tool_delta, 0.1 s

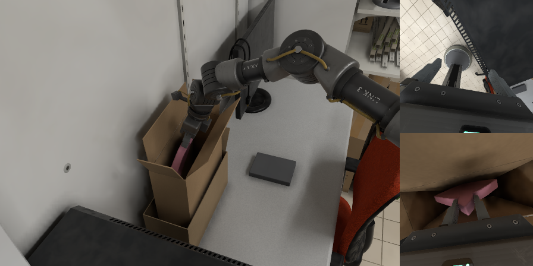R -77 749 843, -31 94 13, 37 0 93, 34. L 156 553 70, 0 100 0, -38 0 93, 110. Camera 1832, -3 65 76, 100 5 0

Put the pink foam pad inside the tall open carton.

R494500523500500500498 L500500500
